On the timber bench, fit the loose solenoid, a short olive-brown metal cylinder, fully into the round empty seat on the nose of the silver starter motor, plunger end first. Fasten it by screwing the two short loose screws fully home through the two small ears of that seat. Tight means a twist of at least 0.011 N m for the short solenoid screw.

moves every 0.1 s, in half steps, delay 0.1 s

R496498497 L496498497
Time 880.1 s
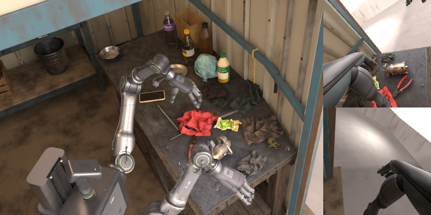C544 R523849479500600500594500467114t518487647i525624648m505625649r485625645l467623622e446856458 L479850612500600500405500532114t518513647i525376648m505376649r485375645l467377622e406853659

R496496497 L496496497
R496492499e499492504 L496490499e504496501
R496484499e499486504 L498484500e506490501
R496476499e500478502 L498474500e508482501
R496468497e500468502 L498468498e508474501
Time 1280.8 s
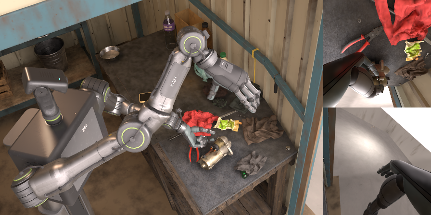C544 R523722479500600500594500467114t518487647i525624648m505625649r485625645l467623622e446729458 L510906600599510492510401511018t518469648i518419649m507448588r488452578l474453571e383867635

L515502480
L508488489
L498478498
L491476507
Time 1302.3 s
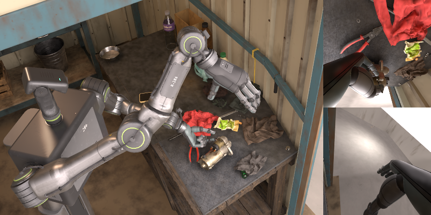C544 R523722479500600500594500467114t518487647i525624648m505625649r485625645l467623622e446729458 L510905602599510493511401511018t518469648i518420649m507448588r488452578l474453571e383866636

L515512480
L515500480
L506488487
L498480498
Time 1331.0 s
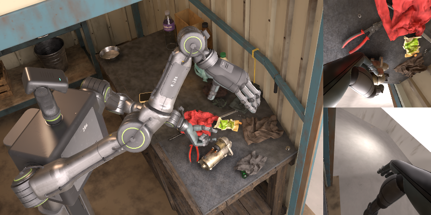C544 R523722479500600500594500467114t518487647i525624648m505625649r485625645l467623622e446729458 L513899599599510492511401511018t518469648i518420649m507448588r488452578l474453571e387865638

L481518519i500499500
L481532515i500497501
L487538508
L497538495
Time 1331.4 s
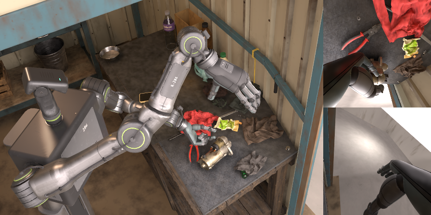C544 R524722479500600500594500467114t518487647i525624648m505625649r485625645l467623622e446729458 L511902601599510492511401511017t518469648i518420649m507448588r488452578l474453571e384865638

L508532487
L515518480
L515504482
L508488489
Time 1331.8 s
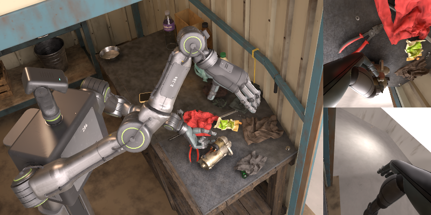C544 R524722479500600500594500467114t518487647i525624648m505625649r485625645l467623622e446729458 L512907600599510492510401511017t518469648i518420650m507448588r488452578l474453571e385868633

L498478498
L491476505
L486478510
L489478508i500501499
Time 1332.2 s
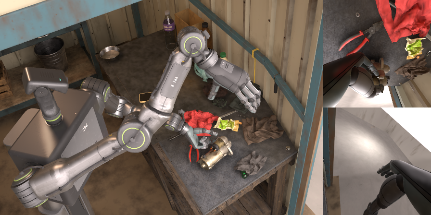C544 R524722479500600500594500467114t518487647i525624648m505625649r485625645l467623622e446729458 L512905600599510493511401511018t518469648i518418650m507448588r488452578l474453571e385867635

L493478503i500502499
L501478496
L505476491i500503499
L510474487i500505499
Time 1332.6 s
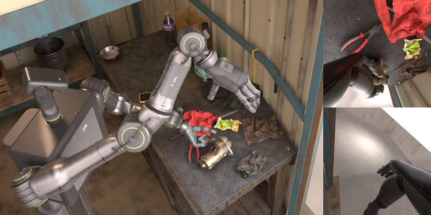C544 R523722479500600500594500467114t518487647i525624648m505625649r485625645l467623622e446729458 L511902600599511493511401510020t518469648i518415650m507448588r488452578l474453571e385865637

L512476486i500507499
L507482493
L495490503i500501500
L483504516i500499500
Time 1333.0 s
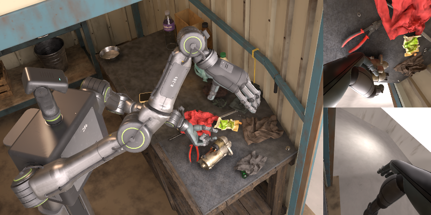C544 R524722478500600500594500467114t518487647i525624648m505625649r485625645l467623622e446729458 L513899599599510493511401511017t518469648i518421649m507448588r488452578l474453571e388865637

L477516519
L479530515
L487536508
L493530503
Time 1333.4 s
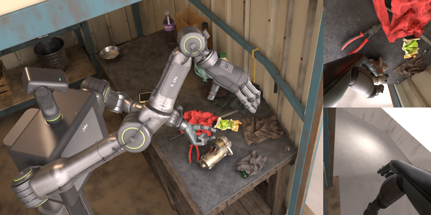C544 R523722479500600500594500467114t518487647i525624648m505625649r485625645l467623622e446729458 L510902601599510492511401511018t518469648i518420649m507448588r488452578l474453571e384865638

hold
hold
hold
hold
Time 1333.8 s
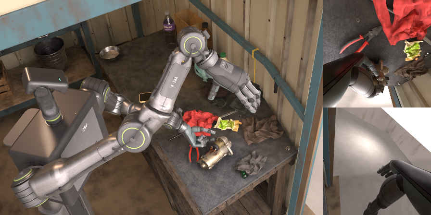C544 R524722479500600500594500467114t518487647i525624648m505625649r485625645l467623622e446729458 L510905602599510493511401511018t518469648i518420649m507448588r488452578l474453571e383866637

L503506494
L508514487
L515512480
L515502480
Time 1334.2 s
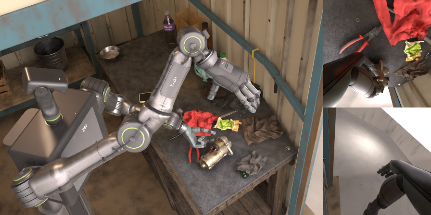C544 R523722479500600500594500467114t518487647i525624648m505625649r485625645l467623622e446729458 L511907601599510492511401511018t518469648i518420649m507448588r488452578l474453571e384868634

L508488487
L499478496
L491476507
L486478510
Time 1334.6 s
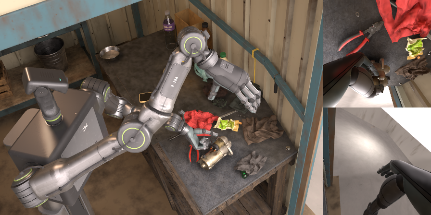C544 R524722479500600500594500467114t518487647i525624648m505625649r485625645l467623622e446729458 L513905599599510493511401510018t518469648i518419649m507448588r488452578l474453571e385867634

L491480509i500501500
L495478503
L500478498
L505476491
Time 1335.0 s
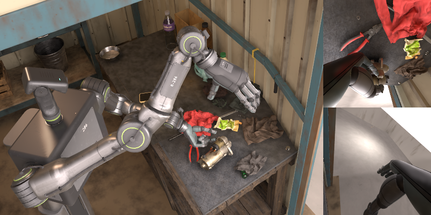C544 R523722479500600500594500467114t518487647i525624648m505625649r485625645l467623622e446729458 L511902601599510493511401511019t518469648i518416649m507448588r488452578l474453571e385865637

L510476487i500505500
L510476485i500508499
L505480493i500510499
L498484502i501512498
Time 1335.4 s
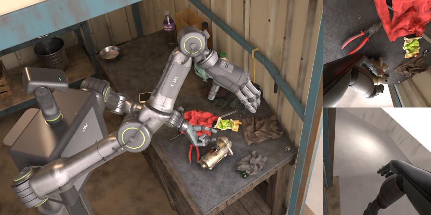C544 R524722479500600500594500467114t518487647i525624648m505625649r485625645l467623622e446729458 L512900599599511493512401511021t518469648i517412650m507448588r488452578l474453571e387865637

L488498512i501510498
L479516519i500500499
L481532517i500497501
L487538508
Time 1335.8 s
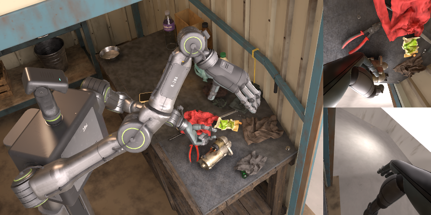C544 R524722479500600500594500467114t518487647i525624648m505625649r485625645l467623622e446729458 L511900601599510493511401511016t518469648i518422648m507448588r488452578l474453571e385864639

L499540496i500498501
L508532487
L515518480
L515502482
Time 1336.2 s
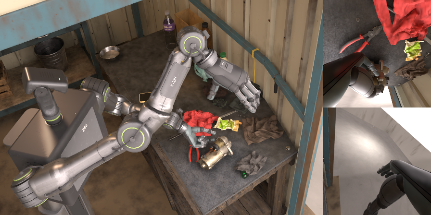C544 R523722479500600500594500467114t518487647i525624648m505625649r485625645l467623622e446729458 L511906601599510492510401511017t518469648i518420650m507448588r488452578l474453571e384868634

L508488487
L498478498
L491476505
L486478510
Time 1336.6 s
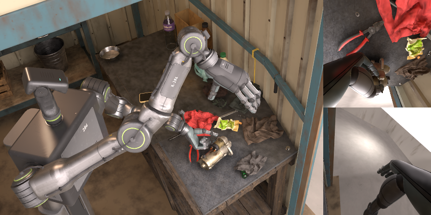C544 R524722479500600500594500467114t518487647i525624648m505625649r485625645l467623622e446729458 L513905599599510493511401511018t518469648i518419650m507448588r488452578l474453571e385867634

L489480506
L493478503
L500478498i499501499
L505476493i499503499
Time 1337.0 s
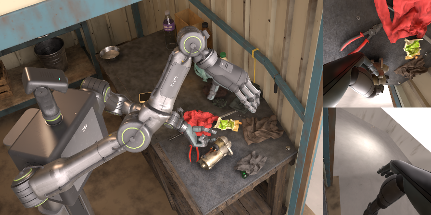C544 R523722479500600500594500467114t518487647i525624648m505625649r485625645l467623622e446729458 L511902601599510493511401511019t518469648i518417650m507448588r488452578l474453571e385865637

L510476487
L510476485i500508498
L505478493i501510498
L498484502i501512498
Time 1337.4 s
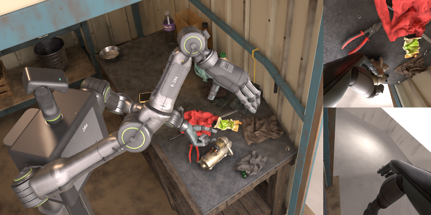C544 R524722479500600500594500467114t518487647i525624648m505625649r485625645l467623622e446729458 L512900599599511493512401511020t518469648i517415649m507448588r488452578l474453571e387865637

L486502514i501503500
L479518519i500498501
L481530515
L486536510
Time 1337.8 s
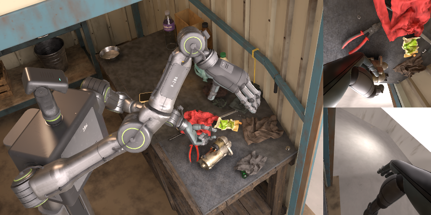C544 R524722479500600500594500467114t518487647i525624648m505625649r485625645l467623622e446729458 L511900601599510493511401511017t518469648i518421649m507448588r488452578l474453571e385864639

L491528503
L496516501
hold
hold
